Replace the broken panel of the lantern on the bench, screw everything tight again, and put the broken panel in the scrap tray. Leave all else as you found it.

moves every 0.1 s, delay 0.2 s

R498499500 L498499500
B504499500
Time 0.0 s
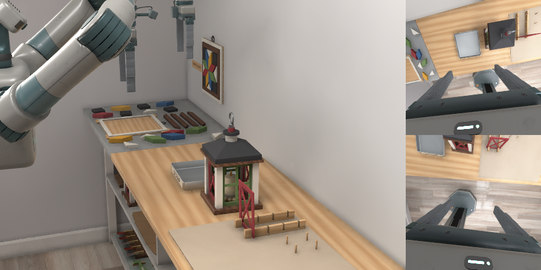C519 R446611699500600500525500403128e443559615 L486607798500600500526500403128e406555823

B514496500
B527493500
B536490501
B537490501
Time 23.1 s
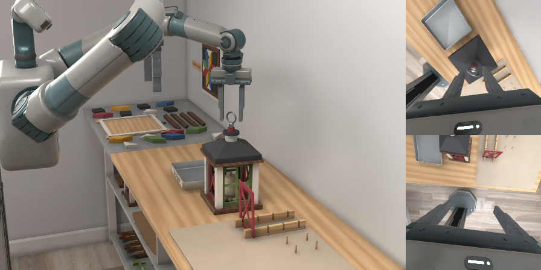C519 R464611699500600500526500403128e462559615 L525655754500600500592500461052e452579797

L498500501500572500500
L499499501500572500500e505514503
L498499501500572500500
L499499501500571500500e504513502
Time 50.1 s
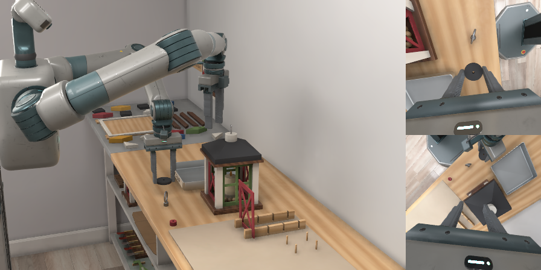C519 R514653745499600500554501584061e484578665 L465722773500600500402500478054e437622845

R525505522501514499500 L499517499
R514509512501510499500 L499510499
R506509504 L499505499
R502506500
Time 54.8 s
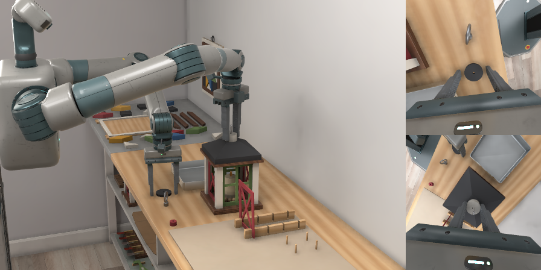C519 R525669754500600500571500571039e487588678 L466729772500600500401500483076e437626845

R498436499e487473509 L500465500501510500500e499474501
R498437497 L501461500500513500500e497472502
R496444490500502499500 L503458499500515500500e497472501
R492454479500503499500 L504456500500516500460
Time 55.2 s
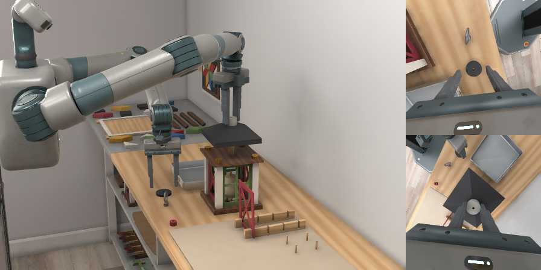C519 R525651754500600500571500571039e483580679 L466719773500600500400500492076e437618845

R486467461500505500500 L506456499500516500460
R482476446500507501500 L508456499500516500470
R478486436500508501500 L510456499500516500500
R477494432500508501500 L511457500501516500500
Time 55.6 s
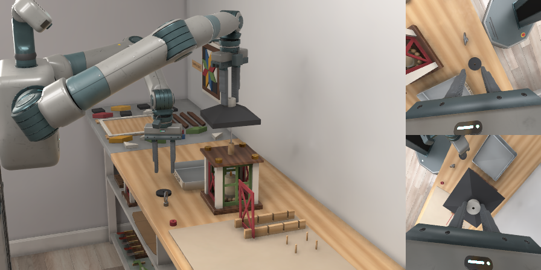C519 R523637747501600500573499568039e480570669 L467705773500600500401500510031e435609846

R476502431500508500500 L514457501501515500500
R476509432499508501500 L516459502500515500500e498478495
R476517434499508501500 L519461502500516500500
R477524436499508501500 L522462502500516500500
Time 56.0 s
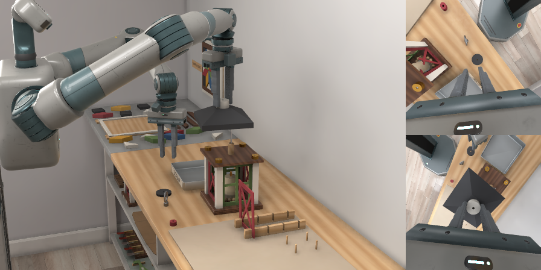C519 R516635725501600501579499561039e477567644 L472691773500600500404500528031e433601846

R478531439500508501500 L525464502500516500500
R480536442500508501500 L527467503500516500500
R481542446500508500500e490520450 L530470503500516500500
R482548451499508500500e491522456 L533473504500516500500
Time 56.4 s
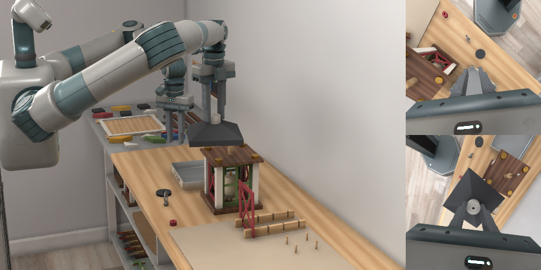C519 R508643704501600500585499553039e473571623 L480678774500600500411500545031e434596844

R484553457500508500500e494525463 L536477505501516500500
R486557462500508501500 L538481505501516499500
R488561468500508501500 L539486505500516499500
R489564473499508500500 L540490505500515499500
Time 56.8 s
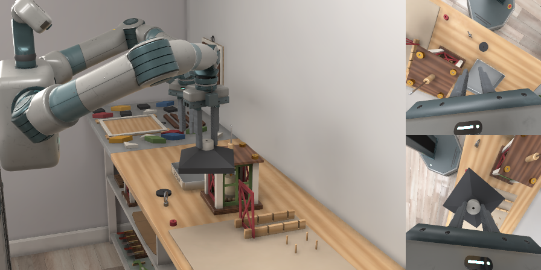C519 R503660687501600500589499545039e470578608 L491670775500600500421500561031e437594839

R491566478499508500500e507539485 L542494506500515499500e518506478
R492566483500508500500e509544488 L541498506500515499500e519507476
R494568487500508500500 L538503506500515499500e518509477
R495566491500508500500e512546497 L533507505500514499500
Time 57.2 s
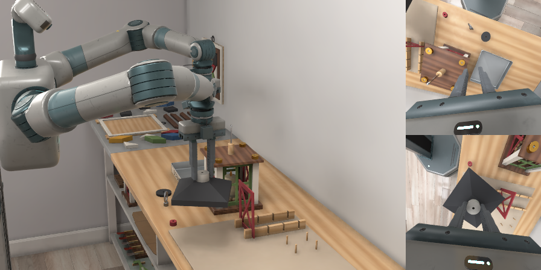C519 R500682678500600499593500536039e472591602 L505667777500600500433500575031e442596833

R496560495500507500500e511546498 L527509504501512499500
R497550498500505500500e509538499 L521509504500509499500
R498536499500503499500 L514508503500507499500
R498525500 L508507502
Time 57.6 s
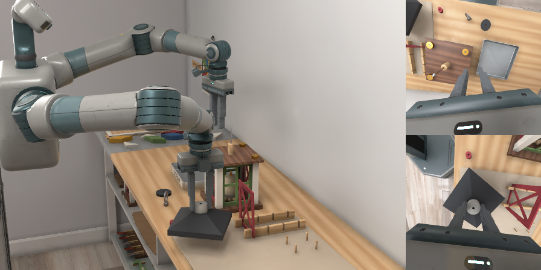C519 R499706675500600500596501527039e475605600 L517669778500600500447500585031e447599827

R499515501 L504505502500503499500
R499509501 L501504501
R499505500
hold
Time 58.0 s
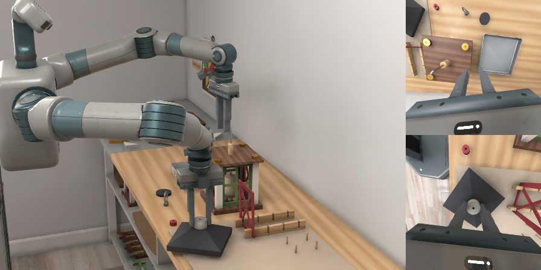C519 R499713675500600499597500526039e476610601 L520671779500600500450500587031e448601825

hold
hold
hold
hold
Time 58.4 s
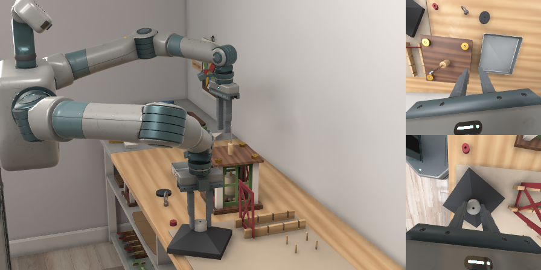C519 R499714675500600500597500526039e476610601 L520672779500600500451500587031e448601825

L498499502
hold
L498499502
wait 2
R499499501500500500521
hold
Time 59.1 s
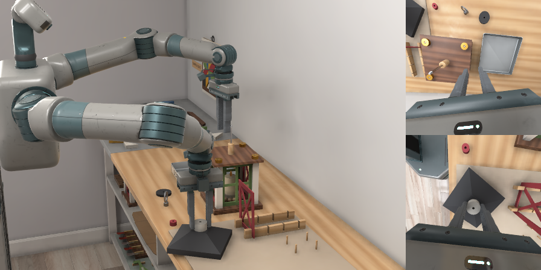C519 R499714675500600500596500526039e476610601 L520672779500600500451500587031e448601826

hold
hold
R499493500
R499484500
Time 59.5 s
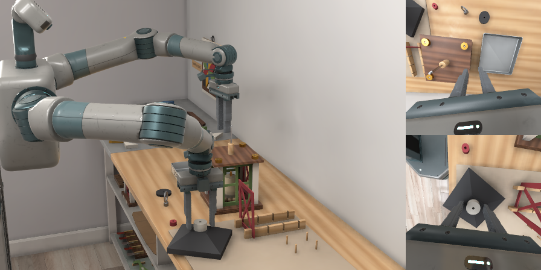C519 R499714675500600500596500526060e476610601 L520672779500600500451500587031e448601826

R500473506500501500500
R502466515500502500500
R506461528500503500500e510478523
R509458540500504500500
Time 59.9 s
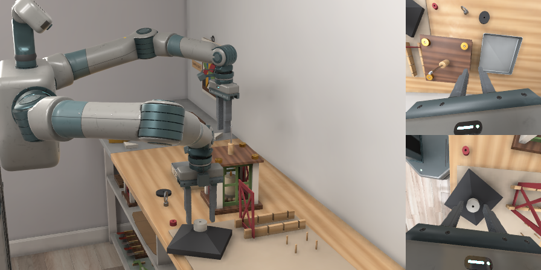C519 R499707676500600500597500525060e476607601 L520672779500600500451500587031e448601826

R511457549499504500500
R512458553500504500500
R513459555500504500471
R513461556500505500500
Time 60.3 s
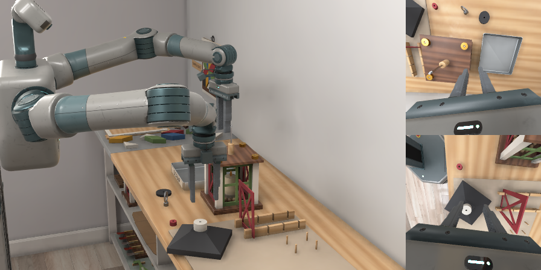C519 R503694691500600500598500521060e481599613 L520672779500600500451500587031e448601826

R513463557500505500500 L502499499500501500500
R514465559500505500500e512482557 L510500497500503500500
R514469560500504499500e510484559 L519503494500505500500
R515473562500504499500e509488562 L526506491500507500500
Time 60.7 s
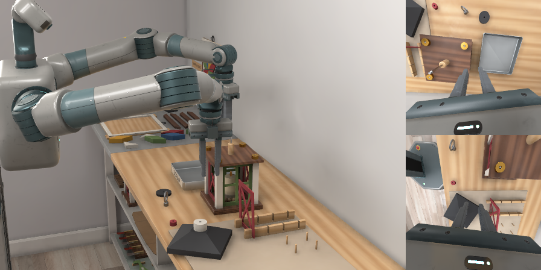C519 R508681709500600499599501515031e486592630 L521672779500600500452500588031e449601825

R513483558500504499500e508496558 L530508490500509500500
R512496550501504500500e508504552 L530510490500509500500
R508507537501503500500e507511539 L526512492501509500500
R505513522e505512524 L519512493501507499500
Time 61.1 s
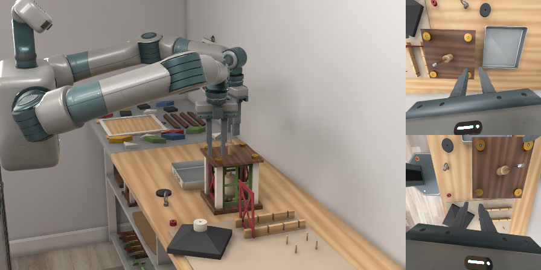C519 R513675729500600499599500511031e488589650 L531675776499600500460500592031e454605814

R501512510 L511511496501505499500
R499509503 L505508498
L501504499
R499501500
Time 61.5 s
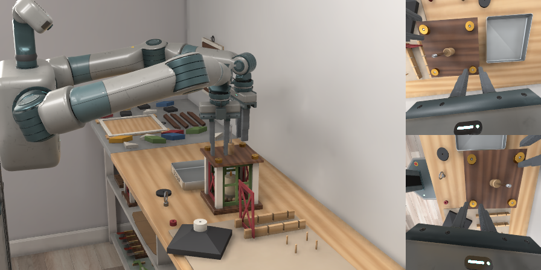C519 R515679735500600500600500509031e489592655 L536679774499600500466499594031e457609807

hold
hold
R499505500 L498505500
R498510500 L498510500
R498514501 L498514500
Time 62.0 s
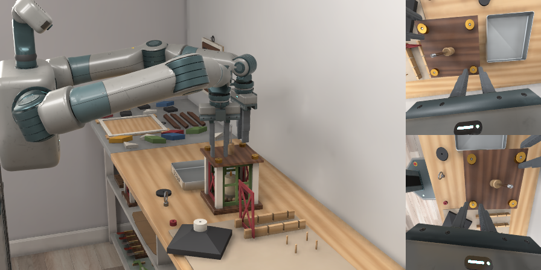C519 R515680735500600500600500509031e490592655 L537680774500600500466499594031e457609807

R498513501500502500500 L499513501500501500500
R498509501500506500500 L499509500500506500500
R498504500500511500500 L499504500500513500500
R498501500500510499500 L499500499499525500500
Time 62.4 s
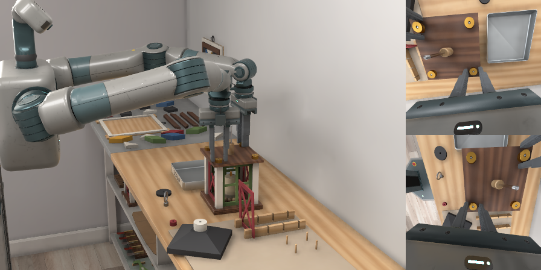C519 R514684735500600500600500507031e490594656 L537684774500600501468499595031e458612807

L498499500499537500500e502504496
R499499500 L498499500500545500500
R499499500500499500469 L498499500500544500500
R499499500500492500500 L498499500500525500500
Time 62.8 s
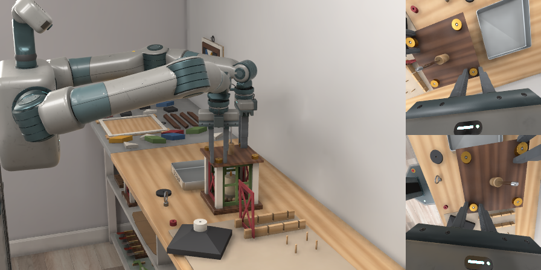C519 R514685735500600500600500498031e490594656 L537685774500600500504500600031e458613807

R499499500500482500500 L499499500500500500468
R499499500500463500500 L498499500500470500500e501500495
R499499500500446500500 L498499500500448500500
R499499500500434500500 L498499500500434499500e501496496
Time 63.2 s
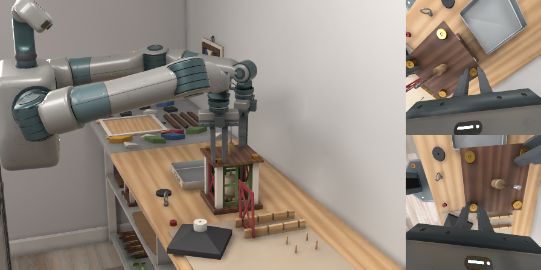C519 R514685735500600500599500516022e490595656 L537685774499600500515500599023e458613807

R499499500500430501500 L498499500500429500500
R499499500500429501500 L498499500500428500500
R499499500500429501500 L498499500500429500500e503500494
R499499500500428500500 L498499500501429500500
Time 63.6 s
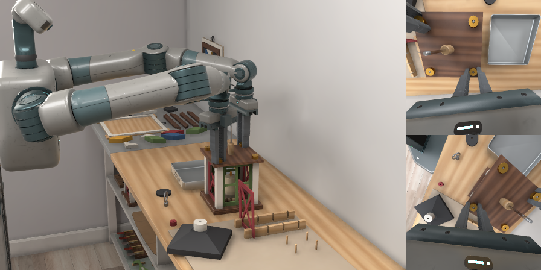C519 R514685735500600500559500581022e491599654 L537685774500600500441500581023e458612807

R499499500500428500500 L499499499501429500500e501497492
R499499500500428500500 L499499499501428500500
R499499500500428500500e502509502 L499499499501428500500
R499499500500428500500 L499499499500428500500
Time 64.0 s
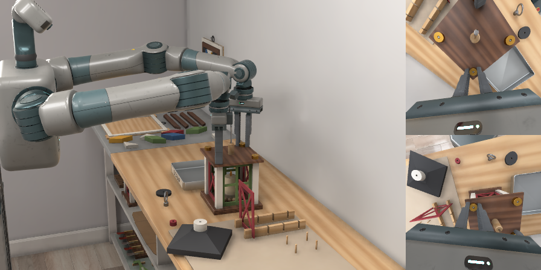C519 R514685735500600500480500598022e492603653 L537685774500600500401500512023e458610807

R499499500500428500500 L499499499500428500500e503498492
R499499500499429500500 L499499499500428500500
R499499500499429500500 L500499499500428500500
R499499500500429500500 L500499499500428500500e502497491
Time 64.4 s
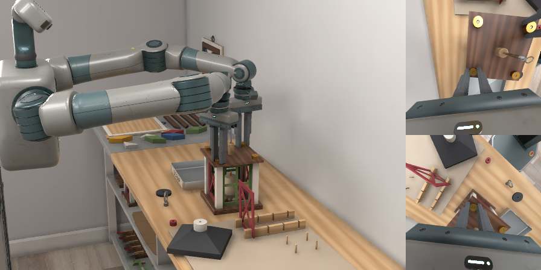C519 R514685735500600500414500552022e493606653 L536685774500600500424500435023e457609806

R499499500500428500500 L500499500500428500500
R499499500500428500500e501506502 L500499500500428500500
R499499499500428500500 L500499500500429500500
R499499499500428500500 L500499500501429500500e502497490
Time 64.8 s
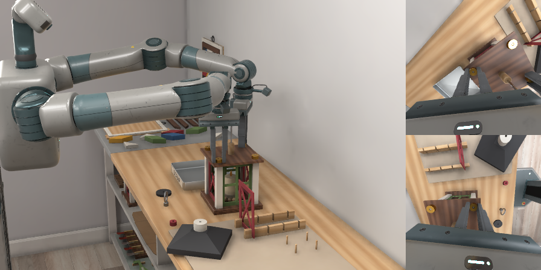C519 R514685735500600500404500472022e493608653 L536685774500600500497500400023e457607806

R499499499500428500500 L500499500501428500500
R499499499500428500500 L500499500501428500500
R499499499500428500500 L500499501501428500500e501497491
R499499499500429500500 L499499501501428500500
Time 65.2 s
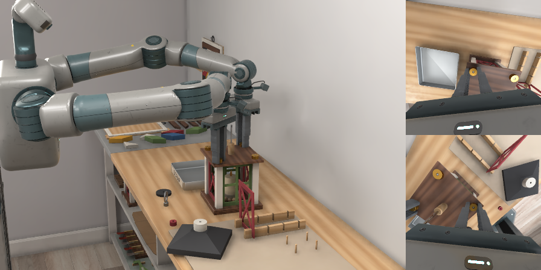C519 R514685735500600500465500406022e493610652 L537684774500600500578500438023e457605805

R499499499500429500500 L499499501501428500500
R499499499500428500500e501504503 L499499501501428500500e502497490
R499499499500428500500 L499499501501428500500
R499499499500428500500 L499499501501428500500
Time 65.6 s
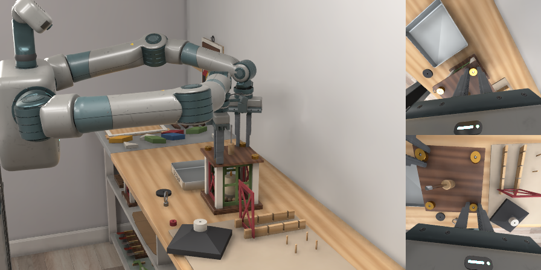C519 R514685735500600500536500407022e493612652 L537684774500600499600500506023e457602804

R499499499500432500500 L498499501501432501500e502497488
R499499499500451500500 L498499501501451501500
hold
hold
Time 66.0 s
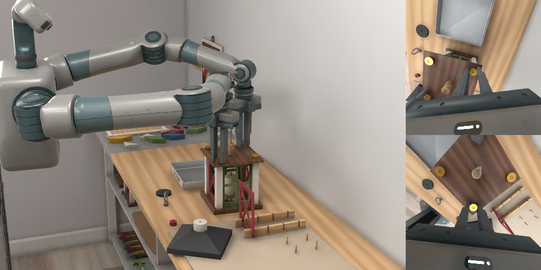C519 R514684735500600500591500458022e494613652 L537684774500600500568500573023e457599801

L498499501500498500500
hold
hold
hold
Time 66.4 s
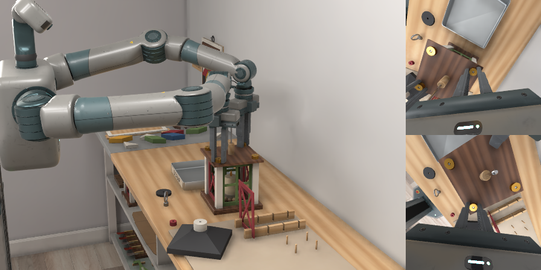C519 R514684735500600500594500465022e494613652 L537684774500600500562500579023e457599801

R499499500500500500500
hold
hold
hold
R499499500500500500500
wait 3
R499499500500508500510 L498499501500508500510
R499499499500519500509 L498499501500519500509
R499499499500538500500 L498499500500537500500
R498499500500554500500 L498499499500553500500e503511499
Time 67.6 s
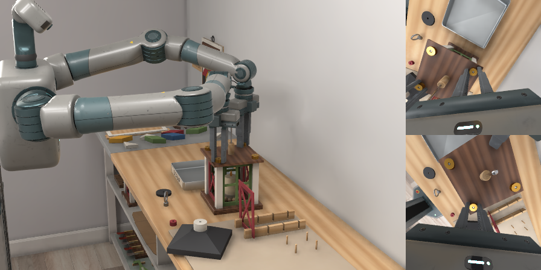C519 R514684735500600500592500462032e494613652 L537684774500600500565500576033e457599802

R498499500500565500500 L498499499500564500500
R498499501500569500500 L498499500500569500500
R499499500500570500500e500495504 L498499501500571500500e503512500
R499499500500571500500 L498499501500571500500
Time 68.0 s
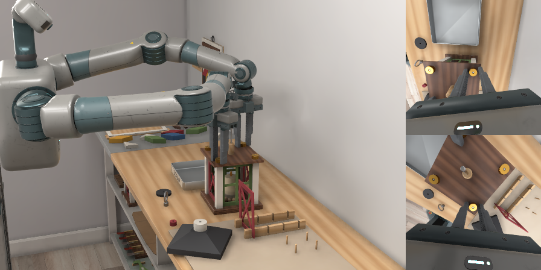C519 R514685735500600500554500416031e493613652 L537684774500600500596500526032e457602803

R499498500500571500500 L498499500500571500500
R498498500500571500500 L498499500500571500500e504512498
R498499500500571500500 L499499499500571500500
R499499500500571500500 L499499500500570500500
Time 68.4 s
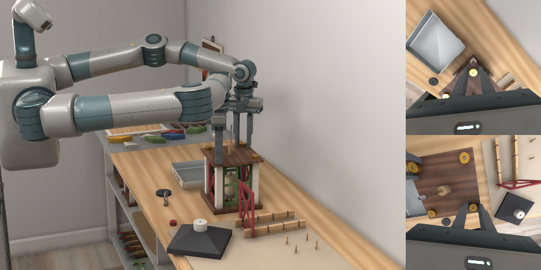C519 R514684735500600500476500403031e493610652 L537684774500600500585500447032e457604805

R499499500500571500500 L498499500500570500500e503509497
R499499500500571500500 L498499500500570500500
R499499500500571499500e499492503 L498498500500571500500
R499499500500571499500 L498499500500571500500
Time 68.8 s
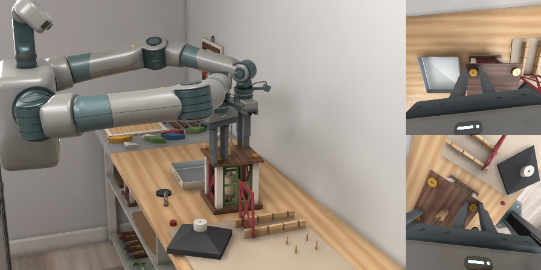C519 R514684735500600500412500452031e493609653 L537685774500600500520500402032e457606805

R499499500500571499500 L498499500500571500500e503508496
R498499500500571500500 L498499501500571500500
R498499500500571500500 L499499501500571500500
R499499500500571500500 L499499500500571500500e502509496
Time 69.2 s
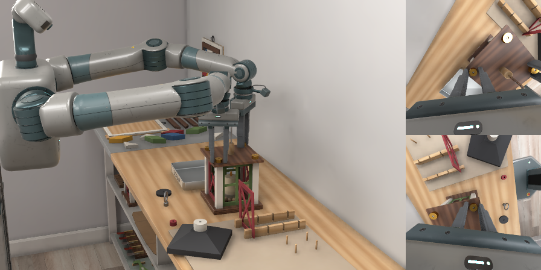C519 R514685735500600500405500531031e493606653 L537684774500600500442500418032e458608806

R499499500500571500500 L499499500500570500500
R499499500500571500500 L498499500500570500500
R498499500500571500500e499491505 L498499500500571500500e501507496
R498498500500571499500 L498499500500571500500
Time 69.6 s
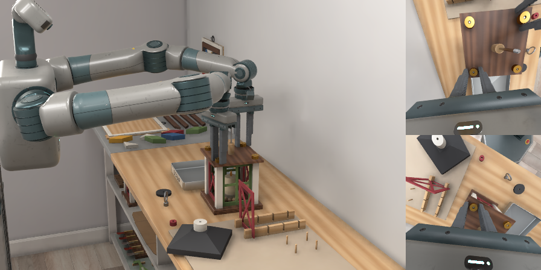C519 R514685735500600500458500591031e492604653 L537684774500600500401500486032e458610806

R499498500500571499500 L498499500500571500500
R499499500500571500500 L498499500500571500500e502507496
R499499500500571500500 L498500500500571500500
R499499501500571500500 L499499500499571500500
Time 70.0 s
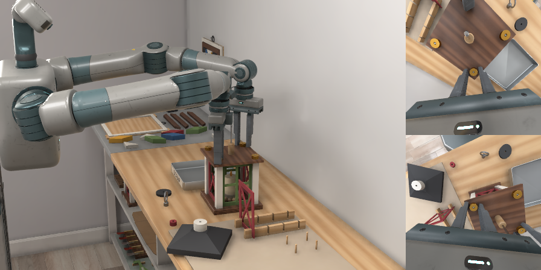C519 R514684735500600500538500593031e492600654 L537684774499600500422499563032e458612807

R499499500500571500500 L498499500499570500500e501505497
R498499500500566500500 L498499500499565500500
R499499500500540500500 L498499500500540499500
R498499500500508500469e500498505 L499498499500508500468
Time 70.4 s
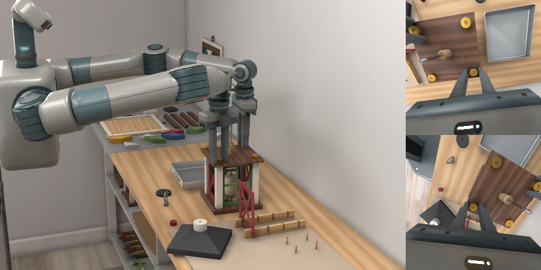C519 R514684735500600500593500536031e491597655 L537685774499600500493500600032e458613807

R499499500500473500500 L499498500500473500500
R499499500500449500500 L499499500500448500500
R499499500500435500500 L499499500500435499500e501498496
R499499500500429500500 L499499500500429500500
